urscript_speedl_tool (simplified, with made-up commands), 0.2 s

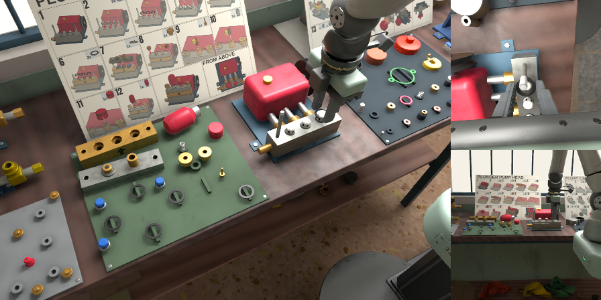R 206 547 508, 1 100 0, 45 0 -90, 30. Camera 621, 1 80 60, 100 -1 0

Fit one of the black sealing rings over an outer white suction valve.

speedl(in_tool([0.002, -0.002, 0.023, 0.00, 0.00, 0.00]), a=5)
rq_move(192)
